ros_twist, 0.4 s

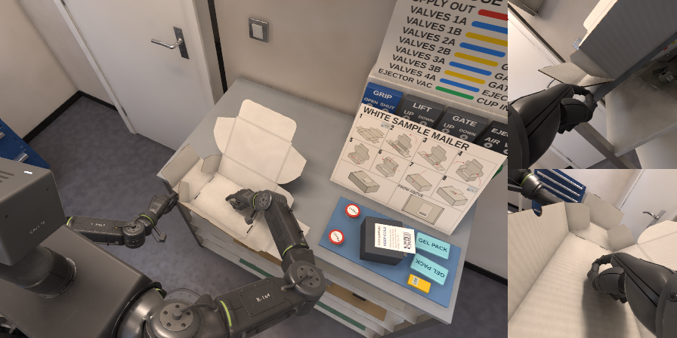R 486 -55 819, -18 21 -96, 36 92 14, 0, tips 27 65 79, 22 92 102, 4 33 53, -8 32 49, -18 31 46. L 397 176 798, 50 7 -86, -86 -11 -50, 0, tips 28 -66 80, 24 -89 103, 4 -34 53, -9 -32 49, -19 -32 46. Base. Camera 104 -388 1838, 46 30 -84, 49 -87 -5

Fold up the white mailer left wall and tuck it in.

right_twist: {linear: {x: 0.000, y: 0.000, z: 0.000}, angular: {x: 0.00, y: 0.00, z: 0.00}}
right_gripper: {position: 0.000}
right_thumb: {thumb_x: 0.000, thumb_y: 0.000, thumb_z: 0.000}
right_index: {index_x: 0.000, index_y: 0.000, index_z: 0.000}
right_middle: {middle_x: 0.000, middle_y: 0.000, middle_z: 0.000}
right_ring: {ring_x: 0.000, ring_y: 0.000, ring_z: 0.000}
right_little: {little_x: 0.000, little_y: 0.000, little_z: 0.000}
left_twist: {linear: {x: 0.009, y: 0.002, z: 0.073}, angular: {x: 0.03, y: 0.23, z: -0.64}}
left_gripper: {position: 0.000}
left_thumb: {thumb_x: 0.000, thumb_y: 0.000, thumb_z: 0.000}
left_index: {index_x: 0.001, index_y: -0.005, index_z: -0.001}
left_middle: {middle_x: 0.000, middle_y: 0.000, middle_z: 0.000}
left_ring: {ring_x: 0.000, ring_y: 0.000, ring_z: 0.000}
left_little: {little_x: 0.000, little_y: 0.000, little_z: 0.000}
cmd_vel: {linear: {x: 0.000, y: 0.000}, angular: {z: 0.000}}
